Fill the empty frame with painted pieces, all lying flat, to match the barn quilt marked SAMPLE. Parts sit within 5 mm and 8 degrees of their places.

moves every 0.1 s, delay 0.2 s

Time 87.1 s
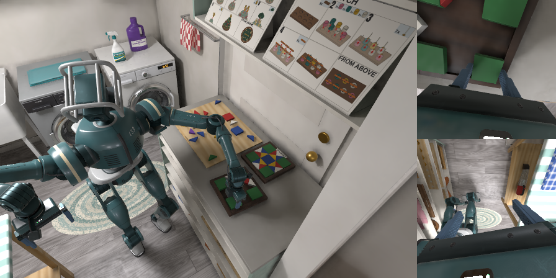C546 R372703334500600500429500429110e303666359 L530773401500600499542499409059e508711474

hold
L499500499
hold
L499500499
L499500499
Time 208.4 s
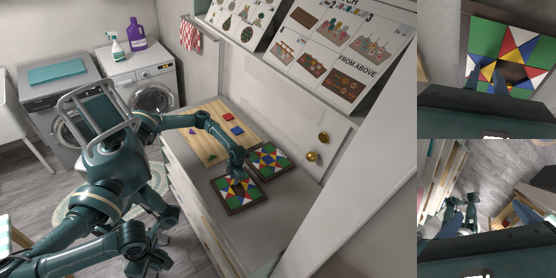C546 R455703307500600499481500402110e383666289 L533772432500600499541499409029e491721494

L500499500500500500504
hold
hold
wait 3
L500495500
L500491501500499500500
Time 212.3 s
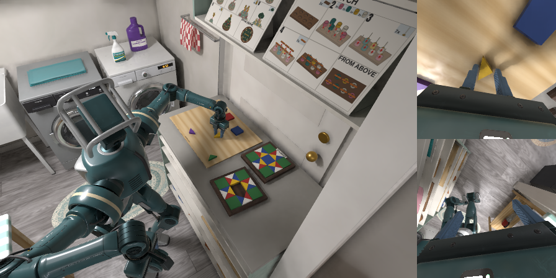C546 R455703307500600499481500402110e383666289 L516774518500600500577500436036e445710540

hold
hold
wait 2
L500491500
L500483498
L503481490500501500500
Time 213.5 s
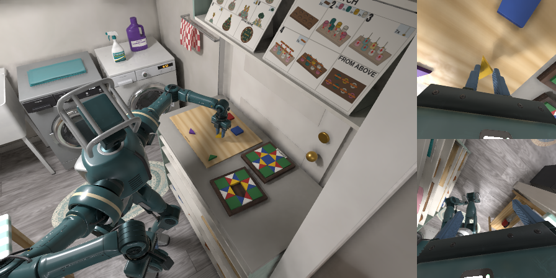C546 R455703307500600499481499402110e383666289 L519765507500600500574499432029e449710539

L512501446500506500500
L513501446500506500500
L513500447500506500500
L514500447500506500500
L513500447500506500500
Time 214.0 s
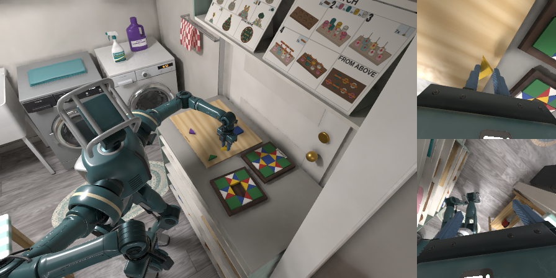C546 R455703307500600499481499402110e383666289 L526764479500600500566500425029e466714529

L513500446500506500500
L513500447500506500500
L513500447500506500500
L513500447500506499500e525497458
L513500446499506499500e522498456
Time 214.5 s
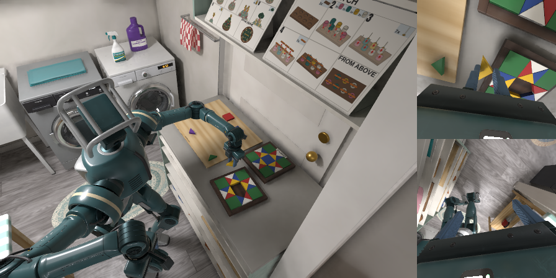C546 R455703307500600499481499402110e383666289 L532764451499600500557501418029e483718510

L514501446499506499500e520499452
L513503447500506500500
L512506453500505500500
L510509459500505499500
L507509470499505499500
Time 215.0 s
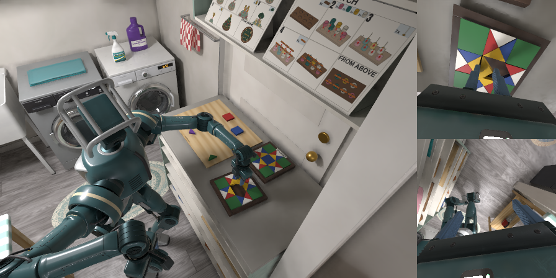C546 R455703307500600499481499402110e383666290 L539765423499600500548501412029e494717485

L505506480499504499500
L503504491
L501501497500501500500
hold
hold
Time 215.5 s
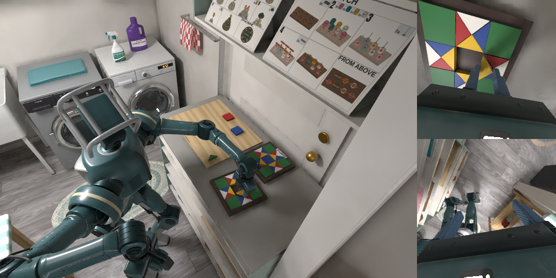C546 R455703307500600499481499402110e383666290 L542769411500600500542500409029e497718471

L500502500
L499504501499500500500
L499506501
L500506500
L500506500
L500506500
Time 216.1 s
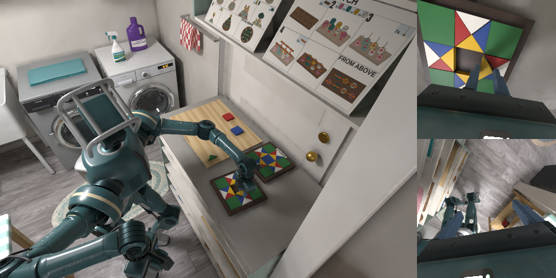C546 R455703307500600499481500402110e383666289 L542770411500600499542499409029e496719472

L500504499
L501502497
hold
hold
hold
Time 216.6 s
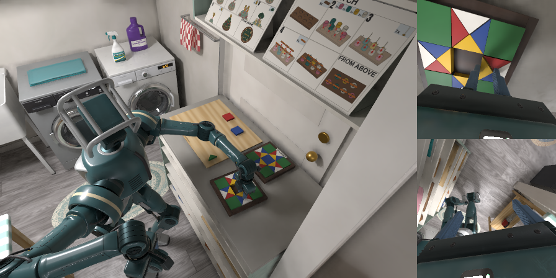C546 R455703307500600499481500402110e383666289 L542772411500600499542499409029e496720471

L500499500500500500504
hold
hold
hold
hold
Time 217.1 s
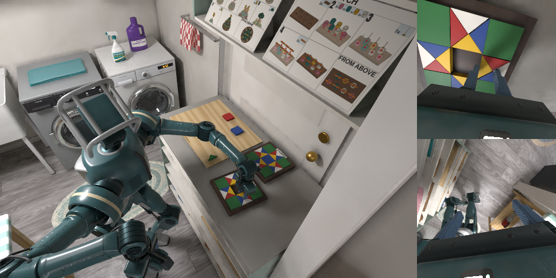C546 R455703307500600499481500402110e383666289 L542772410500600499542499409033e496720470

hold
L500496500
L500491502500500500509
L501488510
L501489521500499500517
L501491534500498500500
L501493544500498500524
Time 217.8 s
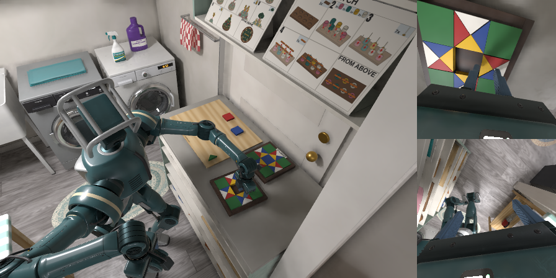C546 R455703307500600500481500402110e383666289 L542769412500600499542499409033e496718472

L501496550500498500500
L501499553500498500515
L501500554500498501500
L502500554500498501500
L502500554501498500500
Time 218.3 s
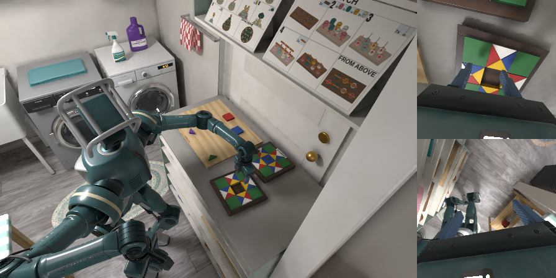C546 R455703307500600500481500402110e383666289 L543766435501600499545499411067e493717491

L502500554501498500500
L501500554500498500500
L501500554500498500500
L502500553500498500500
L502500553500498500500
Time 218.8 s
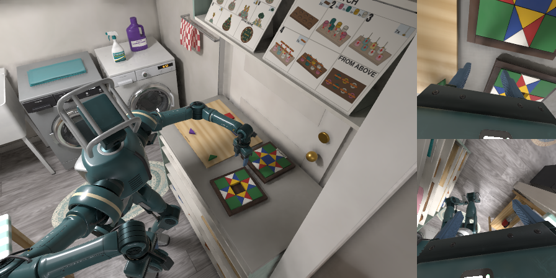C546 R455703307500600500481500402110e383666289 L544766463500600499548499412067e484717509

L502500554500498500500
L501500554501498500500
L502500554501498500500
L502500554500498500500
L502501554500498500500
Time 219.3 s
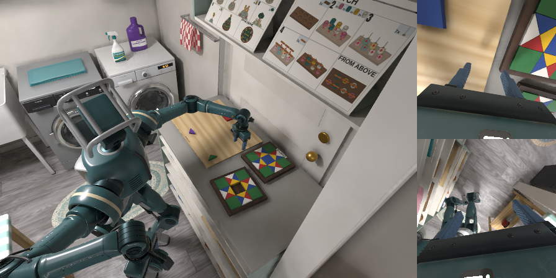C546 R455703307500600500481500402110e383666289 L545766492500600499551499414067e475715521

L501503553501498500500
L501507548501498500500
L501510541500498500500
L501509530500498500500
L501507520
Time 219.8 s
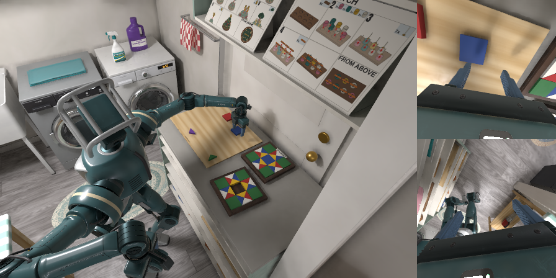C546 R455703307500600500481500402110e383666289 L546767520500600500554500416067e470714525

L501504510
hold
hold
hold
L500503500
L500506500
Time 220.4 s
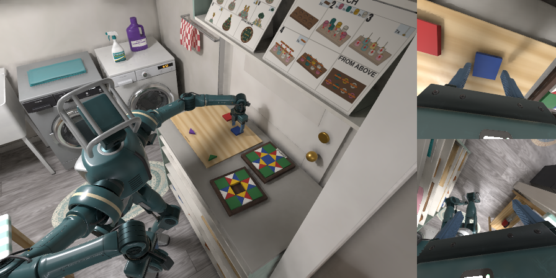C546 R455703307500600499481500402110e383666289 L546771529500600500556500417067e471715524

L500509499
L500509499
L500506500
hold
hold
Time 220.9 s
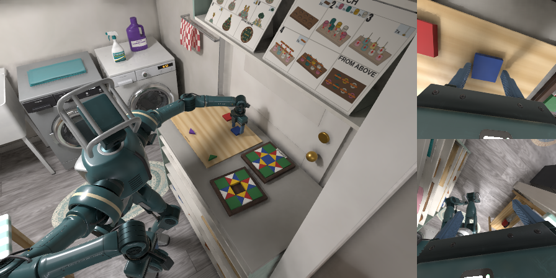C546 R455703307500600499481500402110e383666289 L546774529500600500556500417067e471716524

L500500500501500500490
hold
L500500500500500500500
hold
hold
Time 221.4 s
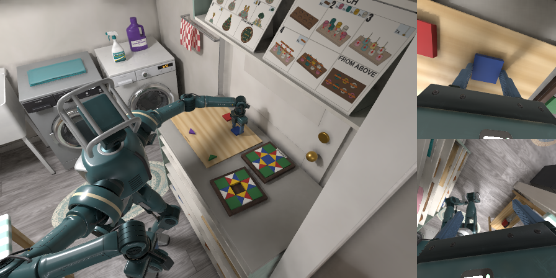C546 R455703307500600499481500402110e383666289 L546774529500600501556500417060e471716524

hold
L500492500
L500484498
L499481490
L498484479500501500500
L498486466500502500500
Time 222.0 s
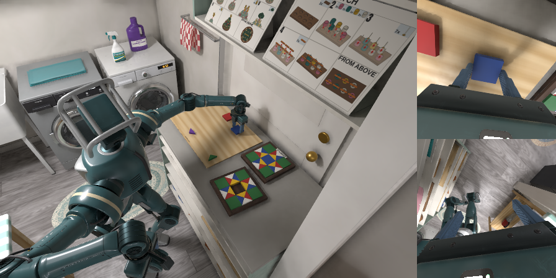C546 R455703307500600499481499402110e383666289 L546771529500600500556500417060e471715525

L497488456500502500500
L496493449500502500500
L495498447500502501500e505498495
L495501446499502501500
L496500446499502500500
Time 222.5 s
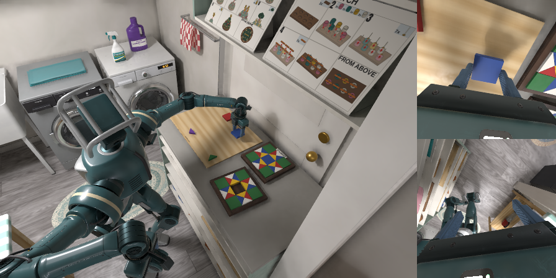C546 R455703307500600499481500402110e383666290 L545764510501600501554500416060e471714525

L496500445500502500500
L496500445500502500500
L496500446500503500500
L496500446
L496500446500502500500
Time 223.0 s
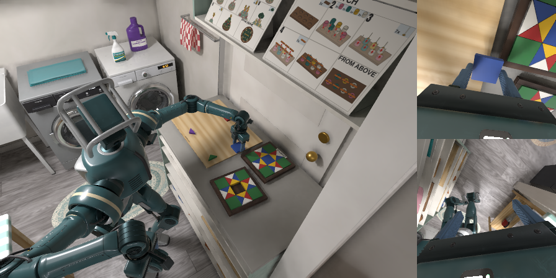C546 R455703307500600499481499402110e383666289 L542764481500600501551500414060e477715519

L496500446500502500500
L496500446499503500500
L496500446
L496501446500502500500
L496503446500502500500
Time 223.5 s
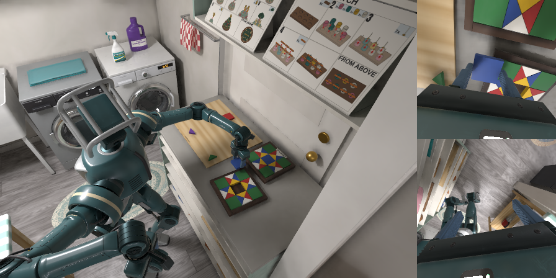C546 R455703307500600499481499402110e383666289 L540764453500600500547500412060e486717505

L496506451500502500500
L496508458500502500500
L497508470500502500500
L499506480499502500500
L500503490
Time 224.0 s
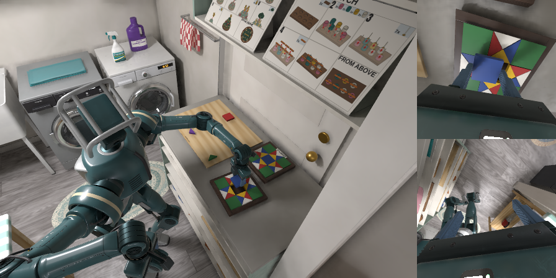C546 R455703307500600499481499402110e383666289 L537767426500600501544501410060e494719487

hold
hold
hold
L500502501
L501504501499500499500
L501506501
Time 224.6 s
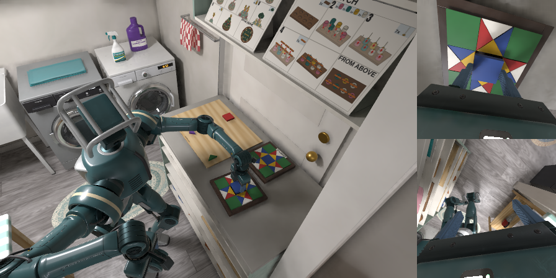C546 R455703307500600499481499402110e383666289 L537768421500600500542500409060e495719483

L500506500
L500507500
L500507500
hold
L500501500
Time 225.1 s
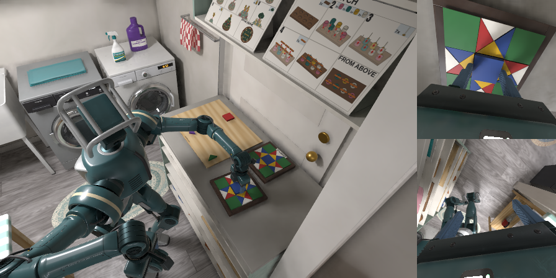C546 R455703307500600500481500402110e383666289 L537771421501600499542499409060e494721484

hold
hold
L500500500500500500504
hold
hold
hold
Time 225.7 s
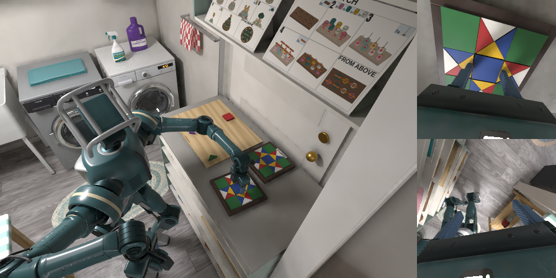C546 R455703307500600499481500402110e383666289 L537772421501600499542499409064e494721484

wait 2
L500494500
L499487500500500500507
L493475501500503500500
L485466503500506500512
L476459505501508500500
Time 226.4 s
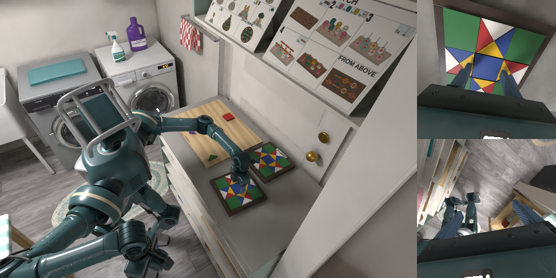C546 R455703307500600499481500402110e383666289 L537770421501600499542499409065e494720484

L468460507501509500507e497481518
L464472507500510501500e495479522
L462487508500511501506e494487520
L461497508501511501500e493496519
L460500508500511501500e493499517
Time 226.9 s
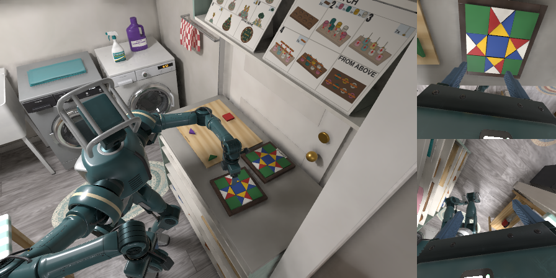C546 R455703307500600500481500402110e383666289 L524752424501600499528499404084e493711492

L460501508500510501500
L460500508500510501500
L461500508501510501500
L461500508501511501500
L461500508500511501500
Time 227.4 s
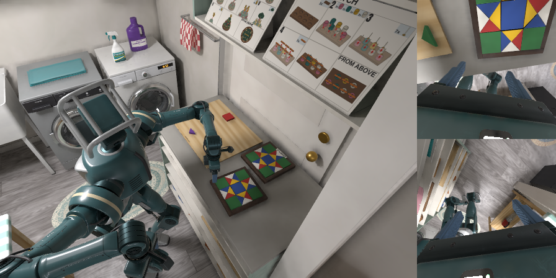C546 R455703307500600500481500402110e383666290 L503751428501600499509499400090e489710501

L461501508500510501500
L465501507500510501500
L470500505500510501500
L478500504500509501500
L485500503500507500500
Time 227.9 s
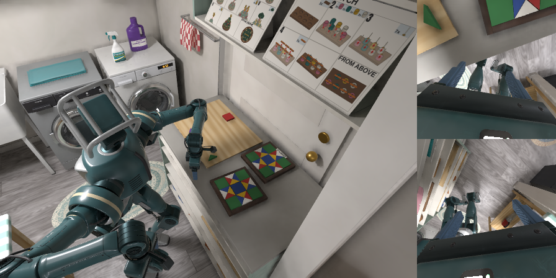C546 R455703307500600500481500402110e383666290 L483751432501600500490500400090e487711506

hold
L498500500
L500500500
hold
hold
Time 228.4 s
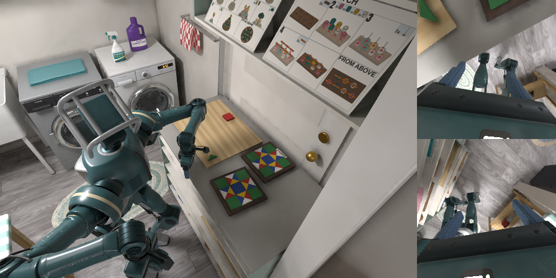C546 R455703307500600499481500402110e383666290 L476751434501600500480500402090e486711507

hold
hold
hold
hold
hold
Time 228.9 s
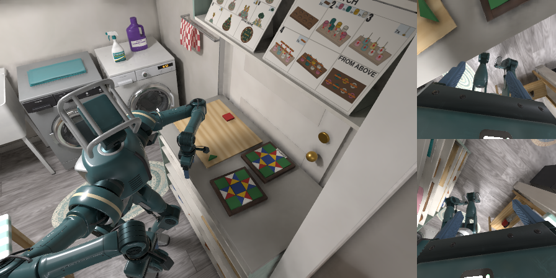C546 R455703307500600499481500402110e383666290 L476751434501600500480500402090e486711507

hold
hold
hold
hold
hold
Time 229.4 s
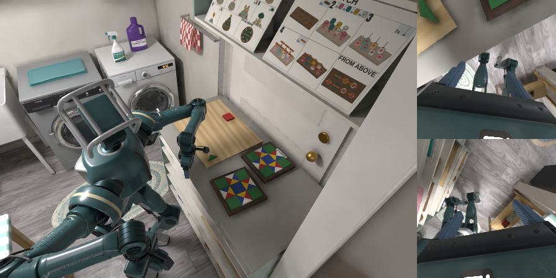C546 R455703307500600499481500402110e383666290 L476751434501600500480500402090e486711507

done
